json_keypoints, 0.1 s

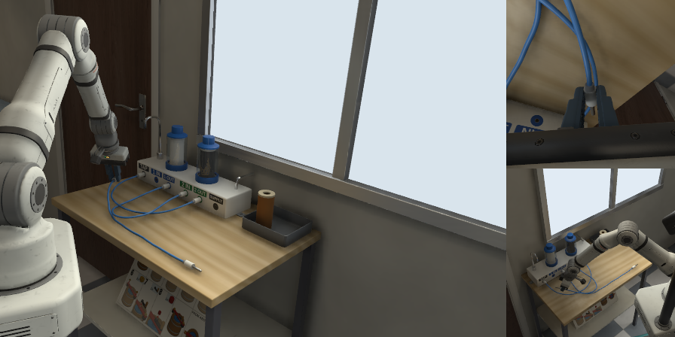R 331 596 70, 17 30 -94, -88 48 0, 14. Camera 134 -813 616, 43 84 -33, 90 -43 8
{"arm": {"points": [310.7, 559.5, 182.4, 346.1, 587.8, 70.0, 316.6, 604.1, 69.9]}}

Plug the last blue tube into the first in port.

{"arm": {"points": [327.0, 562.9, 180.2, 361.3, 589.1, 67.8, 345.4, 601.7, 67.7]}}
